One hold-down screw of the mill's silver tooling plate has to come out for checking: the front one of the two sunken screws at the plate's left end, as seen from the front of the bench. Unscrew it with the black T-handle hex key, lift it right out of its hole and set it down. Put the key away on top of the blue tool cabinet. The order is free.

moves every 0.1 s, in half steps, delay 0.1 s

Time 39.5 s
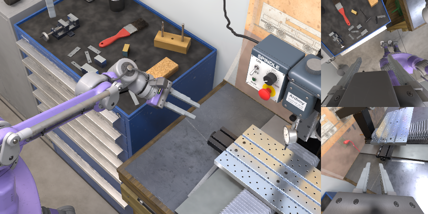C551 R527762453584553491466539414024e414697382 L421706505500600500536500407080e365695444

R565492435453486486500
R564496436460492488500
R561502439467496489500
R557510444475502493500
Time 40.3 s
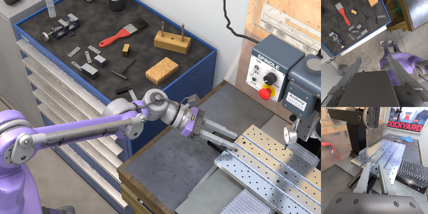C551 R552763429590535475473501404024e421699386 L421706505500600500536500407080e365695444

R509508492499502498500
hold
R499502498
hold
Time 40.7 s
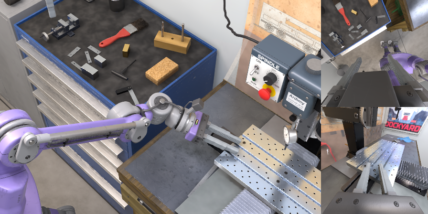C551 R554765427590534474472500404024e424700387 L421706505500600500536500407080e365695444

hold
hold
R500506500
R500510500
R500510500
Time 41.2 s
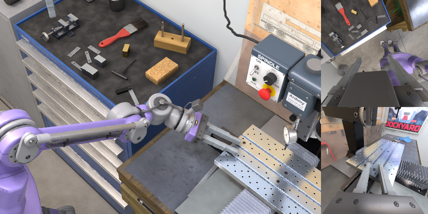C551 R554766427590534474472500404024e424700387 L421706505500600500536500407080e365695444

R500510500
R500508500
hold
R502504499
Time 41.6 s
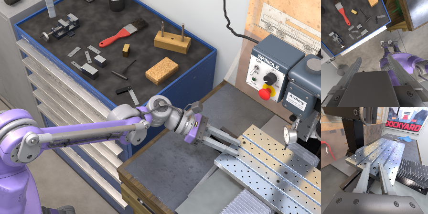C551 R554767427590534474472500404025e424700388 L421706505500600500536500407080e365695444

R502504499501500502475
hold
hold
hold
hold
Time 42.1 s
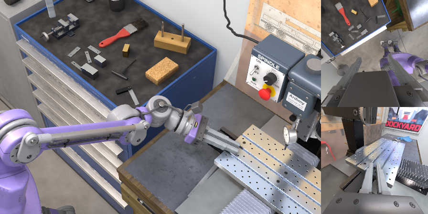C551 R554767427590534474472500404007e424700388 L421706505500600500536500407080e365695444

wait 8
R501500502
R501498502
R500492500
R500484500
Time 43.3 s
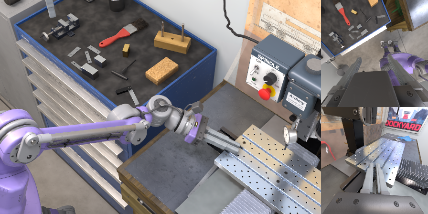C551 R554767427590535474472500404007e424700387 L421706505500600500536500407080e365695444

R500480500
R500478500
R500478500
R500480500
